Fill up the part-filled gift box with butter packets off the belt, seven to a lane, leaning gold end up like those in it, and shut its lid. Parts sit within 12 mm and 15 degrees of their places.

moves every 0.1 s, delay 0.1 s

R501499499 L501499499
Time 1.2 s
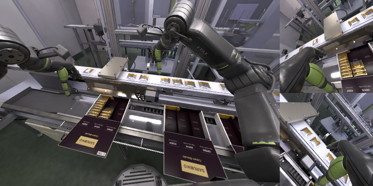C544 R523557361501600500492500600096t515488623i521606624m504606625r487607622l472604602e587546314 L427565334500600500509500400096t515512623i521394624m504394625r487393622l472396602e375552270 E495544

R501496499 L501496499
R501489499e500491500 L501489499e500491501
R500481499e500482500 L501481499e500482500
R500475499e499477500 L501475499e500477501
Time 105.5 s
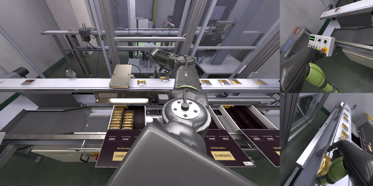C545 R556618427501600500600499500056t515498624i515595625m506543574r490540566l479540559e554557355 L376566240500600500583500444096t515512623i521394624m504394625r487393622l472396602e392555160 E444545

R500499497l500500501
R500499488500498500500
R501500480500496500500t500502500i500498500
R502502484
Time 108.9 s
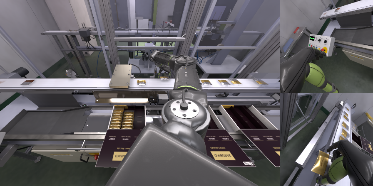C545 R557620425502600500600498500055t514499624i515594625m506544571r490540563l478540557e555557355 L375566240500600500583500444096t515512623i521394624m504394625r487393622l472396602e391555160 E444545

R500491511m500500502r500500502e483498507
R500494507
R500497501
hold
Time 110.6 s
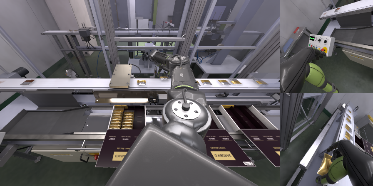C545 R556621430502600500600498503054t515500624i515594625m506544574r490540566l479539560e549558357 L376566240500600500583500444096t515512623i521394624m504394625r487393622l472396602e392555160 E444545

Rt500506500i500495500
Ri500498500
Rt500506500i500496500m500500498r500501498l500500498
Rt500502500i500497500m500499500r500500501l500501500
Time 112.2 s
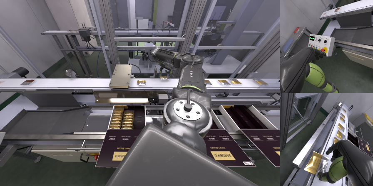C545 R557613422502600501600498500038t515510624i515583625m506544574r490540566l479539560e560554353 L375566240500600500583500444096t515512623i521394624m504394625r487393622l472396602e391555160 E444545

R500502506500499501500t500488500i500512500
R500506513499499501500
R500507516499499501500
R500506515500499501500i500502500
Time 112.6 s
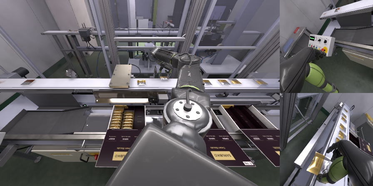C545 R556615425501600500600499500051t515502624i515593626m506544574r490540566l479539560e556555354 L375566240500600500583500444096t515512623i521394624m504394625r487393622l472396602e391555160 E444545

R500503509
hold
hold
R501498498500500500500
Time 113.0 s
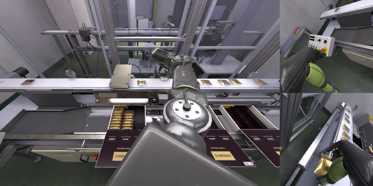C545 R556617430500600500600500501056t515499624i515595626m506544574r490540566l479539560e551557356 L376566240500600500583500444096t515512623i521394624m504394625r487393622l472396602e392555160 E444545

hold
R500498499
R501499499
R500502500
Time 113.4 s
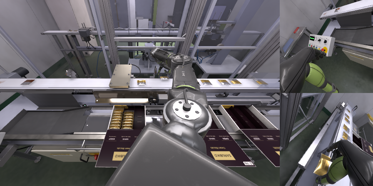C545 R556617430500600500600500501056t515499624i515595626m506544574r490540566l479539560e551557356 L376566240500600500583500444096t515512623i521394624m504394625r487393622l472396602e391555160 E444545

R500506501501499499500
R500508500
R500508499500500499500
R500505499
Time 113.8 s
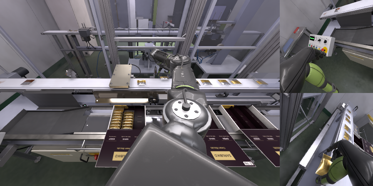C545 R557619430501600500600499502056t515499624i515595626m506544574r490540566l479539560e550558356 L376566240500600500583500444096t515512623i521394624m504394625r487393622l472396602e392555160 E444545

R500503499
hold
hold
Rt500507500i500495500
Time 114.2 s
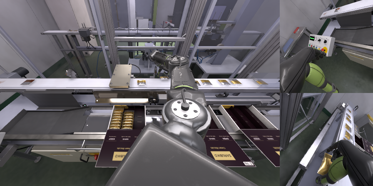C545 R557621430502600500600498502056t515499624i515595626m506544574r490540566l479539560e548559357 L376566240500600500583500444096t515512623i521394624m504394625r487393622l472396602e392555160 E444545

Rt500512500i500489500
Rt500506500i500490500
Rt500505500i500497500
hold
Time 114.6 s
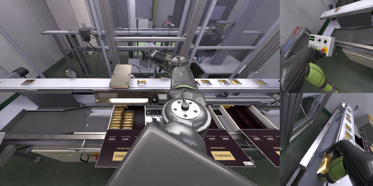C545 R557621430502600500600498502042t515507624i515585626m506544574r490540566l479539560e548559357 L376566240500600500583500444096t515512623i521394624m504394625r487393622l472396602e392555160 E444545

Rt500505500i500497500m500500498r500500498l500500499
R500498499t500502500i500498500m500499500r499500500l501500500
R500495499t500503500i500497500m500500499r500500499
R500491497t500499500i500501500m500500501r500500501l500500501
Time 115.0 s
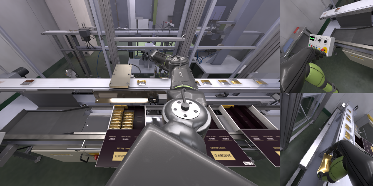C545 R557621430502600500600498502038t515511624i515583626m506544573r490540565l479539559e548559357 L376566240500600500583500444096t515512623i521394624m504394625r487393622l472396602e392555160 E444545

R501486492500501500500i500500499
R501482486500502500500
R501482481
R501486478
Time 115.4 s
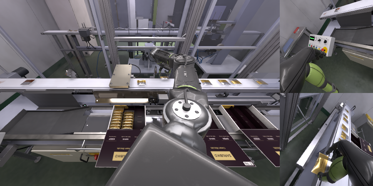C545 R557616427502600500600498500038t515510624i515583625m506544574r490540566l478539560e553556355 L376566240500600500583500444096t515512623i521394624m504394625r487393622l472396602e392555160 E444545

R501492485
hold
R499499499500500500500
Ri500500501
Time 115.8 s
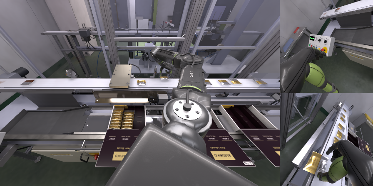C545 R557613422502600500600498500038t515510624i515583625m506544574r490540566l478539560e560555353 L375566240500600500583500444096t515512623i521394624m504394625r487393622l472396602e391555160 E444545

hold
R501498499t500495500i500505500
R501499502499500500500t500487500i500513500
R500500505498500501500
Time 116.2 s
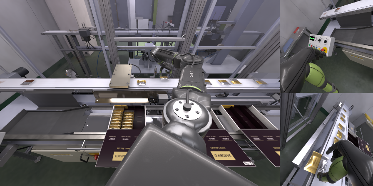C545 R557613422502600500600498500040t515509624i515584626m506544574r490540566l478539560e560555353 L376566240500600500583500444096t515512623i521394624m504394625r487393622l472396602e391555160 E444545

R500502509497500501500
R500504513496499500500
R500506513497499500500
R500507510498500500500
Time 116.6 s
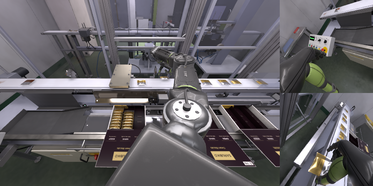C545 R557615427501600495600499501058t515497624i515596626m506544574r490540566l478539560e553556356 L375566240500600500583500444096t515512623i521394624m504394625r487393622l472396602e391555160 E444545

R501506506
R501505503
R501502501
hold
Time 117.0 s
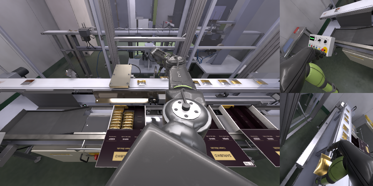C545 R557618430501600493600499501058t515497624i515596626m506544574r490540566l478539560e545558358 L376566240500600500583500444096t515512623i521394624m504394625r487393622l472396602e392555160 E444545

hold
hold
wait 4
R501503501496500499500
R501508501494500499500t500502500
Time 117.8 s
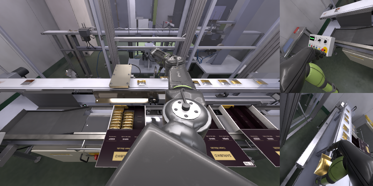C545 R557618430501600493600499501058t515497624i515596626m506544574r490540566l478539560e544559358 L376566240500600500583500444096t515512623i521394624m504394625r487393622l472396602e392555160 E444545

R499509498t500506501i500496501m500500498r500500498l501500498e456514503
R500508497t500501500i501500500m499500500r500501500l501500500e473511500
R501507496t500504501i500496501m500500499r500500499l500500499e495506501
R501502498m500500498r500500498l500500498e511501501
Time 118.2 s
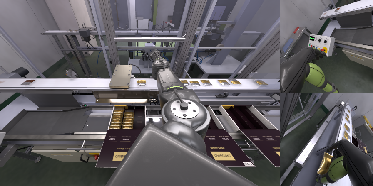C545 R557623430502599488600498501054t515500625i515595626m506544574r490540565l479539559e528564359 L376566240500600500583499444096t515512623i521394624m504394625r487393622l472396602e392555160 E444545

R501499497500500500500i500497500m501500497r500500497e512498501
Rm500500497r500500497l500500497
Rm500500497r500501498l500501498
Rt500499499i500500499m500500504r500500503l500500503
